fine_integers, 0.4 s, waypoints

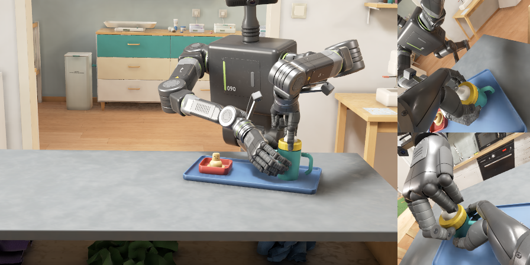R 492 378 55, -26 84 -47, 95 30 0, 53, tips 16 10 125, 21 78 125, 5 78 125, -12 76 121, -28 74 109. L 489 379 106, 0 0 -100, 92 40 0, 55, tips 19 -12 125, 23 -83 125, 5 -81 125, -10 -43 56, -22 -42 51. Base. Camera 1924 1037 530, -81 -54 -25, -56 83 2
49204,37772,5452,-12784,-17352,-7657,5307,1633,981,12476,2062,7774,12514,459,7803,12451,-1187,7584,12119,-2789,7404,10914,48916,37873,10625,17168,26296,-32,5542,1891,-1163,12459,2335,-8283,12548,520,-8128,12537,-1011,-4266,5586,-2212,-4169,5064,0,0,0

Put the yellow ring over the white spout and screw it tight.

49147,37672,5321,-12698,-17396,-7554,5805,1665,826,12465,2093,8112,12508,464,8115,12437,-1189,7891,12120,-2789,7660,10914,48868,37947,10788,17207,26303,3,6029,1920,-896,12462,2308,-8568,12554,502,-8396,12542,-1024,-4285,5570,-2180,-4168,5054,-14,13,0
